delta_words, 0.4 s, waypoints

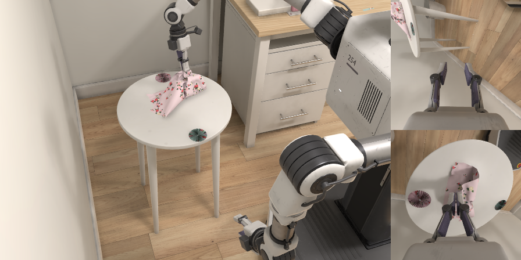R -41 950 1344, 16 97 -19, 63 -25 -73, 2. L 138 1041 668, -30 62 72, 32 78 -54, 40. Camera 1662, 0 70 72, 100 0 0

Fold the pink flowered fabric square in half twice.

R right 29 up 1 near 21 tipaway 2 cw 8 tipleft 2 open 2 L right 1
